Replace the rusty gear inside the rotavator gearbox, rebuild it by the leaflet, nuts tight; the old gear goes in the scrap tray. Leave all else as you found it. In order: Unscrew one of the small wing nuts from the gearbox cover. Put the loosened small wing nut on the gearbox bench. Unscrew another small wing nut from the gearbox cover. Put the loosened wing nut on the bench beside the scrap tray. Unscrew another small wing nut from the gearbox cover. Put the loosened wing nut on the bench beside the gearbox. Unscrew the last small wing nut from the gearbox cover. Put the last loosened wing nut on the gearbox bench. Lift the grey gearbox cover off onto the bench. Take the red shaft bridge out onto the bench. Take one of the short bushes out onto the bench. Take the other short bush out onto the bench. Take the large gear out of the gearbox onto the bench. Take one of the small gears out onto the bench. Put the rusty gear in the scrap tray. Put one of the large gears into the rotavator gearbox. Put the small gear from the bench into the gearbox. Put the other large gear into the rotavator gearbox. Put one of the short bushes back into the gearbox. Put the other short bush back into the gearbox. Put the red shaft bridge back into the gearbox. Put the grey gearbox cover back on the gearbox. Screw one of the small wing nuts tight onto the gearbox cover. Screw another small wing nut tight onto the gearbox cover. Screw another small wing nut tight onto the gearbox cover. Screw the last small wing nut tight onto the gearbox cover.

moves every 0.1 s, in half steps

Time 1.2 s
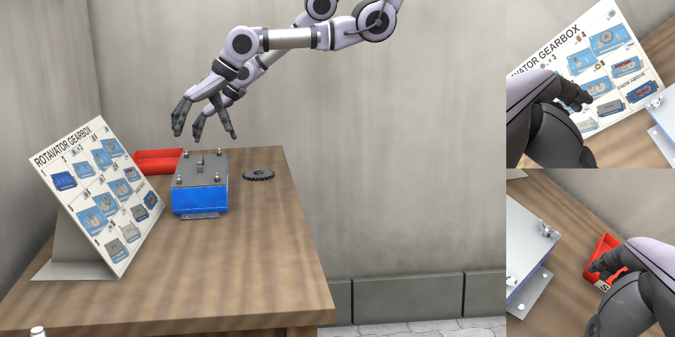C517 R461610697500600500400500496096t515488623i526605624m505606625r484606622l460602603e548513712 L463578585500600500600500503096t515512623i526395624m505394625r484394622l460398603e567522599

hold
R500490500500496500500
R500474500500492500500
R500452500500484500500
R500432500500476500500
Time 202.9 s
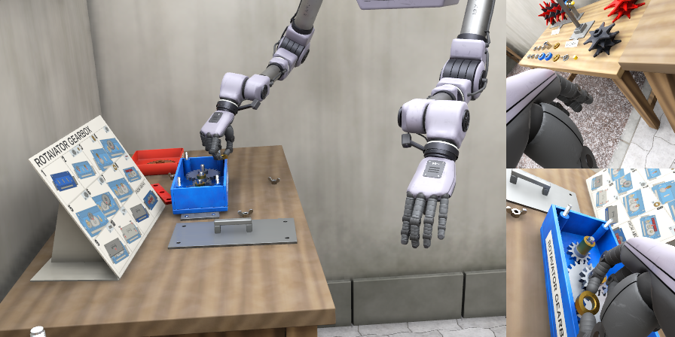C517 R466616652501600499438500422011t515527608i522563609m505544567r488541560l473539554e527549736 L573616509500600500555500583096t515512623i526395624m505394625r484394622l460398603e621560601

R421518523502530501500
R439516517502520501500
R462510511501512503500
R484506506
hold
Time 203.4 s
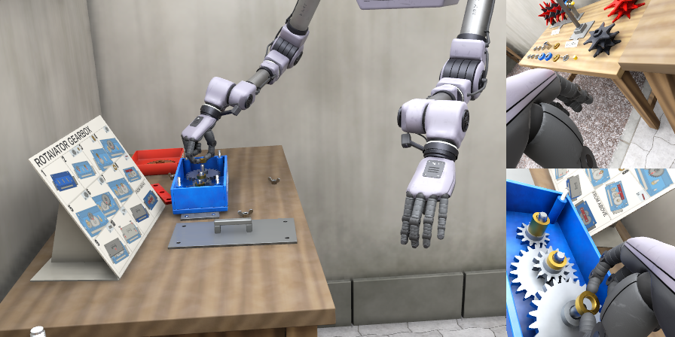C517 R453619656500600500425500434011t515527608i522563609m505544567r488541560l473539554e522550733 L572616509500600500555500583096t515512623i526395624m505394625r484394622l460398603e621560601

hold
hold
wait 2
R500506500
R499512502
R498516499
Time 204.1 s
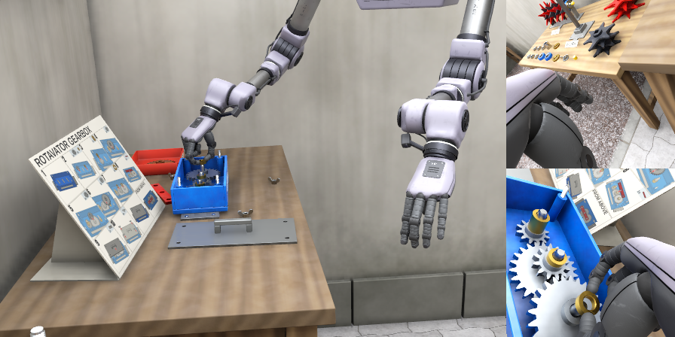C517 R452621657500600500425500434011t515527608i522563609m505544567r488541560l473539554e522550732 L572616509500600500555500583096t515512623i526395624m505394625r484394622l460398603e621560601

R498516499
R500516500
R500514500
R500514500
R500514500
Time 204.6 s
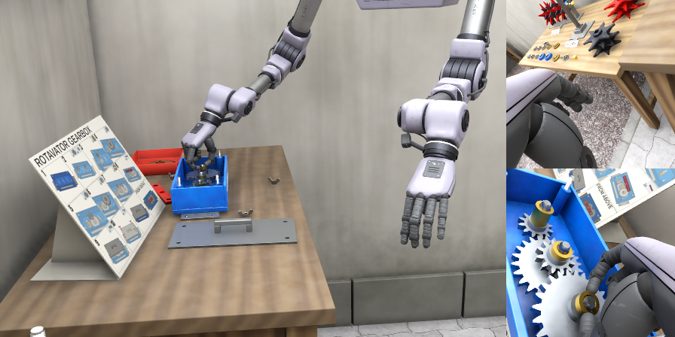C517 R452625656500600500425500434011t515527608i522563609m505544567r488541560l473539554e524552729 L572616509500600500555500583096t515512623i526395624m505394625r484394622l460398603e621560601

hold
hold
R500502500
hold
Rm500500499r500501499l500500499
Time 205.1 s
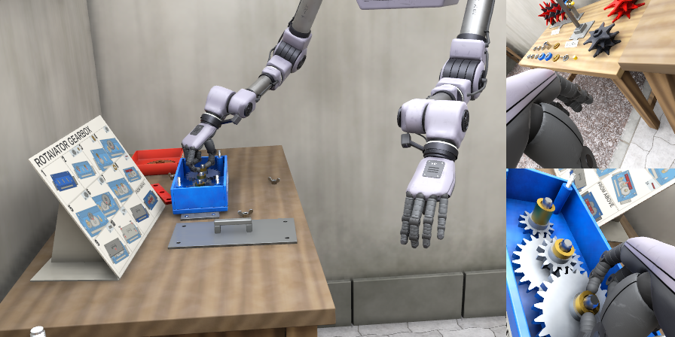C517 R452626656500600500425500434011t515527608i522563609m505544567r488542559l473539554e524553729 L572616509500600500555500583096t515512623i526395624m505394625r484394622l460398603e621560601

Rt500501500i500499500r500500499l500500499
Rt500499500i500501500m500500501r500499500l500500501
Rm500500501r500499501l500500501
Rt500498500i500501500
Ri500501500
Rt500496500i500504500
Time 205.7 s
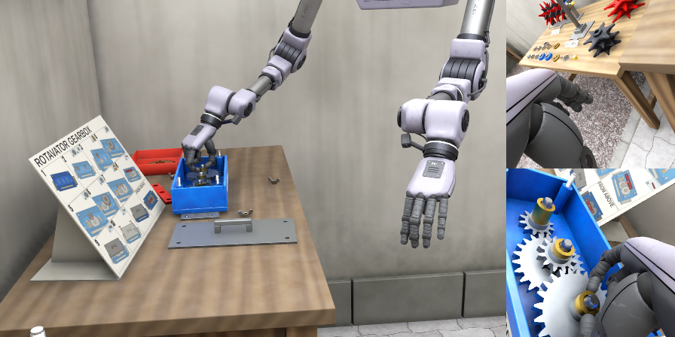C517 R452626656500600500425500434013t515525607i522564609m505544568r489541560l473539554e524553729 L572616509500600500555500583096t515512623i526395624m505394625r484394622l460398603e621560601

Rt500493501i500507500m500500502r500500502l500500501
Rt500493501m500500504r500500504l500499503
Rt500498500m500500505r500500504l500499504
Rt500501500m500500504r500500504
R500498500t500502500i500501500l500500502
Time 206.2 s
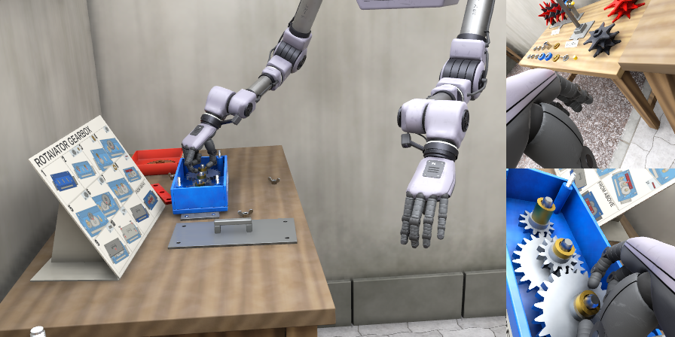C517 R452626656499600500425500434022t515520608i523571609m505543573r489540565l473538558e524553729 L572616509500600500555500583096t515512623i526395624m505394625r484394622l460398603e621560601

R500496500t500500501i500502500
R499482502m500500501l500500501
R494468501t500499500
R471458508501506498500
R443454515501512498500
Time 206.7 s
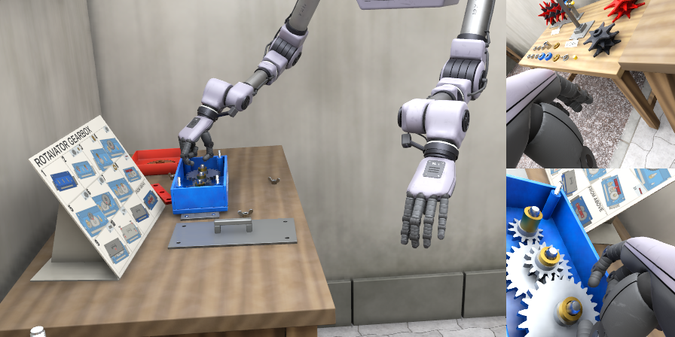C517 R450620657500600500424500435023t515520608i523573609m505543574r489540566l473538559e521550732 L573616509500600500555500583096t515512623i526395624m505394625r484394622l460398603e621560601

R415456521500518500500
R400466526500524500500
R394482527500536500500
R394502527499544502500
R408536524501542503500
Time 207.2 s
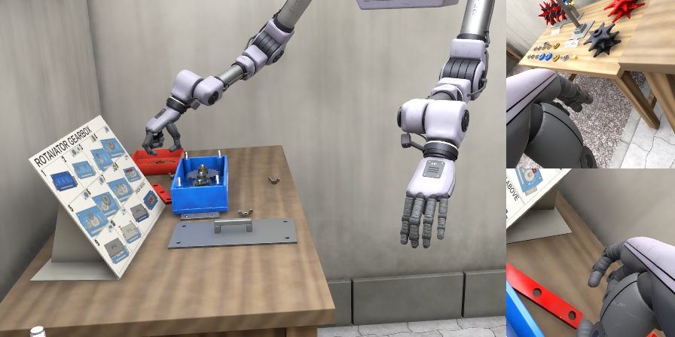C517 R421614665500600499408500461023t515520608i523573609m505543574r489540566l473538559e507545726 L572616509500600500555500583096t515512623i526395624m505394625r484394622l460398603e621560601

R434568517502534501500
R470586507502524501500
R492584502502514501500
R503566499502508501500
R504540498
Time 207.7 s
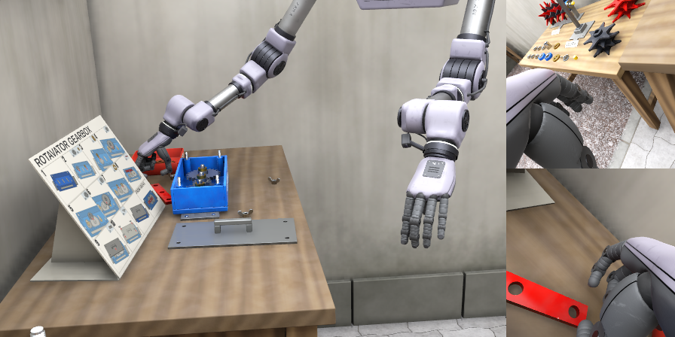C517 R415633666501600500403501477023t515520608i523573609m505543574r489540566l473538559e507553705 L572616509500600500555500583096t515512623i526395624m505394625r484394622l460398603e621560601

R501518498
hold
R500502500
hold
R501502498
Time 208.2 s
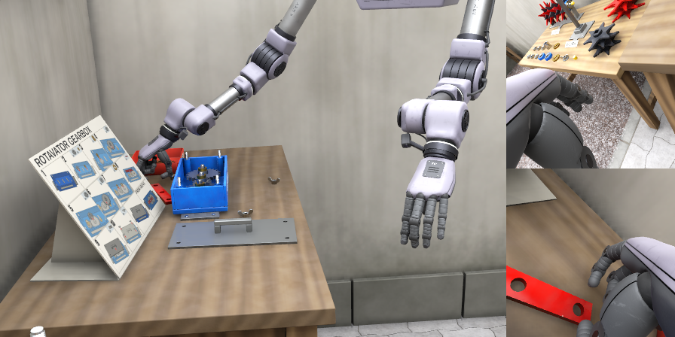C517 R415634666500600500403500477023t515520608i523573609m505543574r489540566l473538559e507553703 L572616509500600500555500583096t515512623i526395624m505394625r484394622l460398603e621560601

R500516500
R500530500
R500534500
R500528500t500503500i500499500
R500516500t500506500i499495500
